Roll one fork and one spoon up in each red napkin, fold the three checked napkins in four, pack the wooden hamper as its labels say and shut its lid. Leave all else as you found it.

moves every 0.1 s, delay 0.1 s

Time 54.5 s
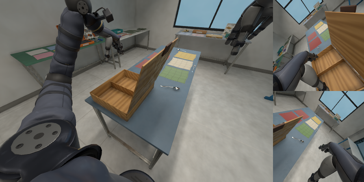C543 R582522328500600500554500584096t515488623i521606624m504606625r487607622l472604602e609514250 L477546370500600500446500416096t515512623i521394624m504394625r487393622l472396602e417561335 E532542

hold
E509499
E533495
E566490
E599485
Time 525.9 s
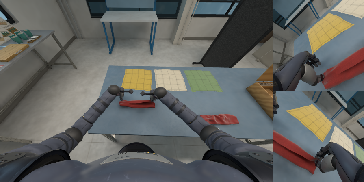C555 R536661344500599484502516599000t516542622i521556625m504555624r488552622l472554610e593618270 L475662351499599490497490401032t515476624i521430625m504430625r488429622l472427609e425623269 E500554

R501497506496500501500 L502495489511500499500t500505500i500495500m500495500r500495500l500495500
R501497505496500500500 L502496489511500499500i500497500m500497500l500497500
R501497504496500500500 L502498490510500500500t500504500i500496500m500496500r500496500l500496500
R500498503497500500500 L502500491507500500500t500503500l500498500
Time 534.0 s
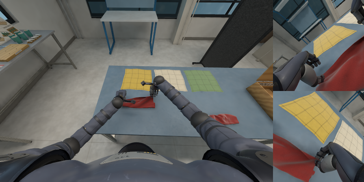C555 R538664355499593462502538593000t516542622i521556625m504555624r488552622l472554610e584613284 L479667354501598522497522403036t515479624i521428625m504428625r488428622l472426609e424626259 E500554

R501508506499500500500 L500502505495500500500
R501508506499500500500 L501502506496500500500
R500507506499500500500 L500504507
R500507505499500500500 L500504508
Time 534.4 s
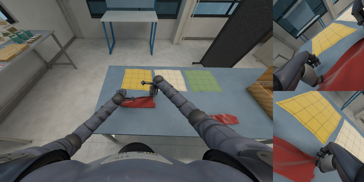C555 R538668357499592460502540592000t516542622i521556625m504555624r488552622l472554610e581612287 L479668356501599515497515401036t515479624i521428625m504428625r488428622l472426609e425625263 E500554

R500506504499500500500 L500504508
R500505503 L500503508
L500502505
hold
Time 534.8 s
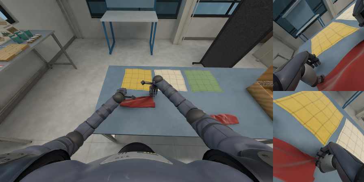C555 R538671359499591458502542591000t516542622i521556625m504555624r488552622l472554610e579611288 L479670360501599514497514401036t515479624i521428625m504428625r488428622l472426609e427625266 E500554

hold
R501500500499500500500
hold
hold
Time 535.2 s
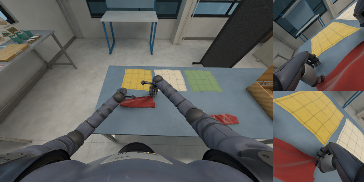C555 R538671360499591458502542591000t516542622i521556625m504555624r488552622l472554610e579611288 L479670360501599514497514401036t515479624i521428625m504428625r488428622l472426609e427625266 E500554

hold
R500500499501500500500
R500502499505500500500
R500505500509500500500
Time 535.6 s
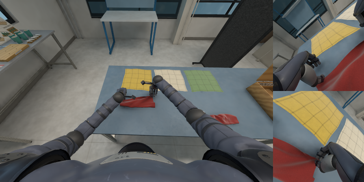C555 R538671360499591459502541591000t516542622i521556625m504555624r488552622l472554610e579611288 L479670360501599514497514401036t515479624i521428625m504428625r488428622l472426609e427625266 E500554

R500504501509501500500t500501500i500498499m500501500r500502500l500502500
R500501500507500500500t500494502i500503501m500505501r500507500l500506500 L500499500
R500499501506500500500t499486502i500510501m500511501r500510500l499512500 L500496502
R500499501506500500500t499490502i500506501m500505501r500508500l500508500 L499493504499500500500r500499500l500499500e497496507
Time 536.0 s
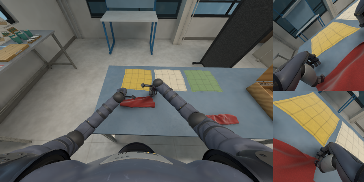C555 R538673360499595470502530595004t516539623i521557625m504559625r488557622l472558610e582614284 L479670360501599514497514401036t515479624i521428625m504428625r488428622l472426609e427625266 E500554

R500497502505500500500t500490501i500508500m500507500r500510500l500508500 L499491504498500500500
R500495503504500500500t500496500i500503500m500502500r500505500l501504500 L499490503t500502500i500499500m500499500r500498500l500498500
R500492503505500500500t500494500i500506500m500505500r500506500l501506500 L499489502498500500500
R500490502505500500500t500497500i500502500m500502500r500502500l501503500 L499489501t500503500i500497500m500497500r500498500l500498500
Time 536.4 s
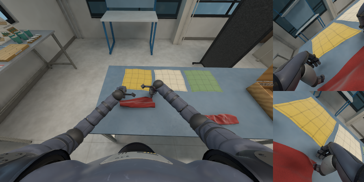C555 R538671362499597477502523597024t515527624i521566625m504566625r488567622l472568610e583615282 L479666362500599512497512401037t515479624i521427625m504427625r488426622l472424609e426623269 E500554

R500489501506500500500t500495500i500505500m500505500r500505500l500505500 L499490498498500500500
R500488499506500500500t500497500i500503500r500503500 L498491495498500500500t500503500i500497500m500497500r500497500l500497500
R500487495506500500500t500495500i500505500m500505500r500505500l500506500 L497492491498500500500
R501486490506500500500t500497500i500503500r500503500l500503500 L496493487498500500500t500503500i500497500m500497500r500497500l500497500
